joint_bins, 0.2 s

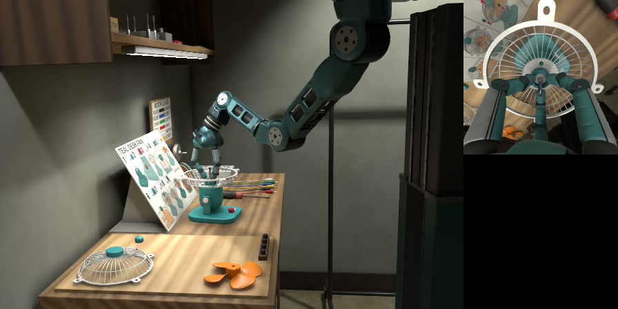R joints 50 38 77 29 -88 136, 464 -375 147, -1 0 -100, -100 -1 1, 24, tips 0 -20 153, 18 10 153, -18 10 153. Torso joints 772. Base. Camera 383 1102 495, 1 -98 -19, -100 0 -3

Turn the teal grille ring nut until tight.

133 147 91 158 91 46 40 128 128 128 128 128 128 128 128 128 128 128 128 128
